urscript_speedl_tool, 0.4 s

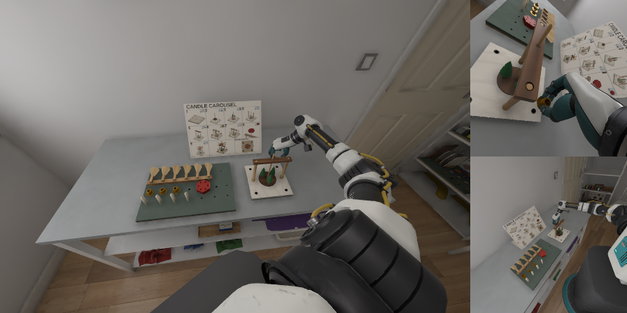R 224 597 565, -1 100 1, -98 -1 17, 14, tips 16 31 124, 24 60 126, 7 60 125, -10 42 58, -22 41 53. Base. Head -36 45. Camera 683, 1 72 69, 100 -1 0

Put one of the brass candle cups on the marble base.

speedl(in_tool([-0.004, -0.027, 0.056, -0.01, 0.00, -0.05]), a=5)
rq_move(255)
set_thumb([0.000, 0.006, -0.002])
set_index([0.000, 0.000, 0.000])
set_middle([0.000, 0.000, 0.000])
set_ring([0.000, 0.000, 0.000])
set_little([0.000, 0.000, 0.000])
set_base([0.000, 0.000, 0.000])
set_head([0.00, 0.00])
